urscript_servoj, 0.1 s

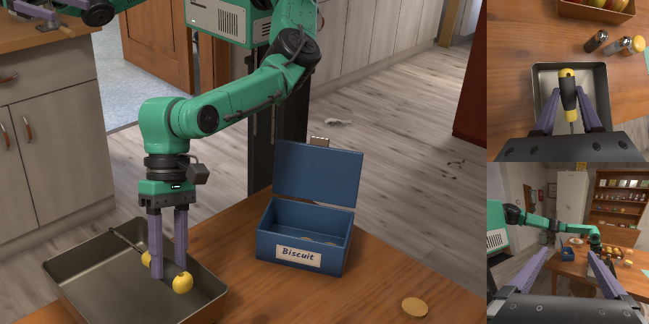R joints 59 29 -23 79 130 -93 125, 481 -27 370, -30 95 -10, 95 30 0, 80. L joints 63 46 -45 45 -138 72 86, 606 458 97, 30 34 -89, 95 -1 32, 33. Torso joints 722. Camera 933 982 663, -58 -63 -53, -74 68 0
servoj([1.0247, 0.4976, -0.4099, 1.3819, 2.2608, -1.6158, 2.1899]) # right
rq_move(0) # right
servoj([1.1059, 0.8013, -0.7917, 0.7798, -2.4016, 1.2639, 1.4975]) # left
rq_move(148) # left
set_torso([0.722])

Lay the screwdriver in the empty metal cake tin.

servoj([1.0238, 0.4984, -0.4093, 1.3835, 2.2616, -1.6157, 2.1902]) # right
servoj([1.0586, 0.7617, -0.7965, 0.7066, -2.4086, 1.1667, 1.4978]) # left
rq_move(180) # left
